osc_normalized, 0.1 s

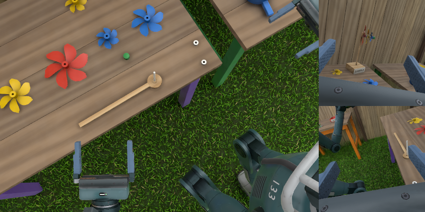R 375 -257 293, 14 97 -18, 99 -15 -3, 110. L 440 297 341, 76 -60 25, -62 -79 0, 110. Base. Camera 300 244 1119, 17 -14 -98, -63 -78 0

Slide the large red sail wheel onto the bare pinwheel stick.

[0.000, 0.000, 0.000, 0.000, 0.000, 0.000, -1.00, 0.000, 0.000, 0.000, 0.000, 0.000, 0.000, -1.00, 0.077, 0.106, -0.044]
